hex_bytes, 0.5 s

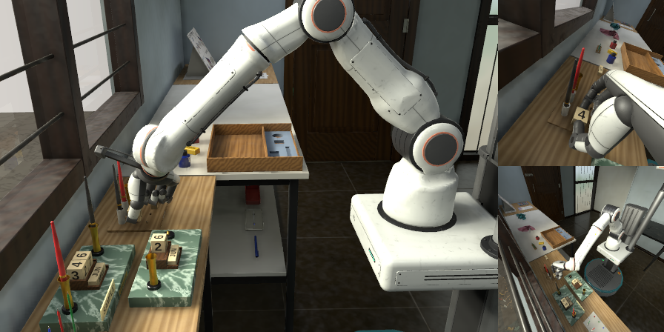R -291 552 1001, -34 94 4, 1 -3 100, 11, tips 24 43 154, 25 88 156, 9 61 97, -14 57 87, -30 57 78. Base. Camera 592, 0 39 92, 100 1 0

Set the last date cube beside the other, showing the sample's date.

85170E595743A2A457FFF8008008008008008008008057C28038167BD7F18177C7800800800
